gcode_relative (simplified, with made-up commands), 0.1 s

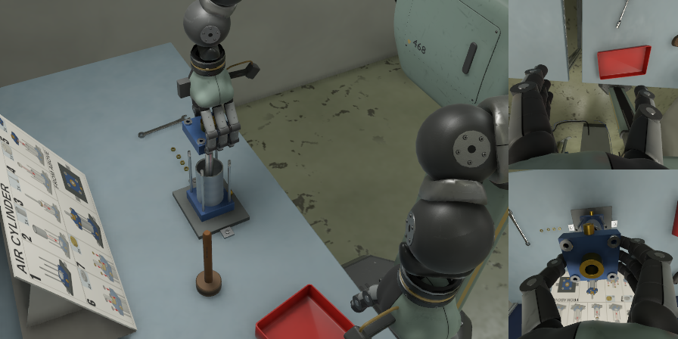R 517 -162 230, 0 0 -100, 0 100 0, 72, tips 0 -48 145, 23 42 147, 0 42 147, -23 42 147. L 537 401 340, 0 0 -100, 0 -100 0, 126, tips 0 76 145, 23 -74 147, 0 -74 147, -23 -74 147. Base. Camera 866 606 996, -35 -60 -72, -88 47 4

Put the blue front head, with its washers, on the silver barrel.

T1 G91 G1 X-1.0 Y-0.2 Z-3.0 A0.0 B0.0 C0.0 S57.5
